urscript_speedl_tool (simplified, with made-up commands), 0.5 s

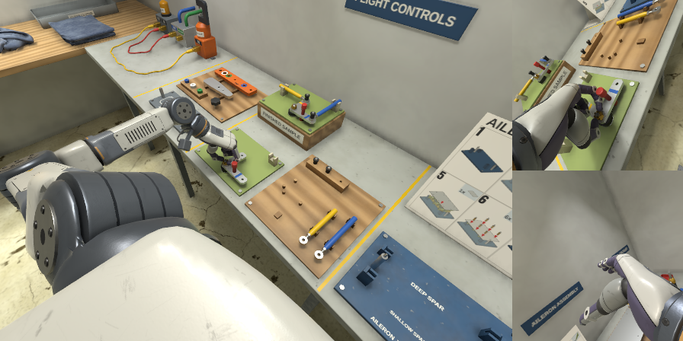R 603 76 -119, 58 26 77, 80 -36 -48, 96, tips 15 -12 123, 21 106 124, 4 106 125, -13 107 122, -28 104 102. L -96 575 515, 1 100 0, -99 1 -11, 1, tips 8 -35 108, 27 -56 109, 6 -45 70, -10 -42 62, -21 -41 56. Base. Head 49 50. Camera 605, 0 77 64, 100 0 0

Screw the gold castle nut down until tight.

right: speedl(in_tool([0.000, 0.000, 0.000, 0.00, 0.00, 0.00]), a=5)
right: rq_move(0)
right: set_thumb([0.000, 0.000, 0.000])
right: set_index([0.000, 0.000, 0.000])
right: set_middle([0.000, 0.000, 0.000])
right: set_ring([0.000, 0.000, 0.000])
right: set_little([0.000, 0.000, 0.000])
left: speedl(in_tool([0.000, 0.000, 0.000, 0.00, 0.00, 0.00]), a=5)
left: rq_move(230)
left: set_thumb([0.023, 0.008, -0.001])
left: set_index([-0.022, -0.011, -0.001])
left: set_middle([0.000, 0.000, 0.000])
left: set_ring([0.000, 0.000, 0.000])
left: set_little([0.000, 0.000, 0.000])
set_base([0.000, 0.000, 0.000])
set_head([0.00, 0.00])
